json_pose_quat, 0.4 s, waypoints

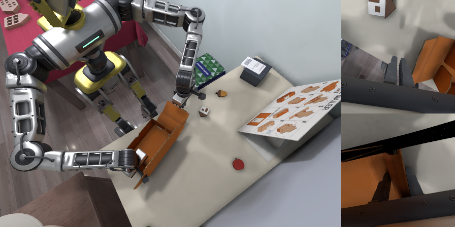R 481 -205 15, 0 0 -100, 11 -99 0, 32. L 443 148 85, 0 0 -100, 11 -99 0, 6. Base. Camera 680 -145 800, -32 27 -91, 74 68 -5
{"right": {"position": [0.481, -0.205, 0.015], "rotation": [0.000, -0.999, -0.054, 0.001], "gripper": 0.032}, "left": {"position": [0.443, 0.148, 0.085], "rotation": [0.001, 0.999, 0.053, -0.002], "gripper": 0.006}, "base": [0.000, 0.000, 0.000]}

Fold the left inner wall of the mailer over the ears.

{"right": {"position": [0.481, -0.205, 0.013], "rotation": [0.000, -0.999, -0.053, 0.002], "gripper": 0.031}, "left": {"position": [0.442, 0.148, 0.086], "rotation": [0.001, 0.999, 0.053, -0.001], "gripper": 0.008}}
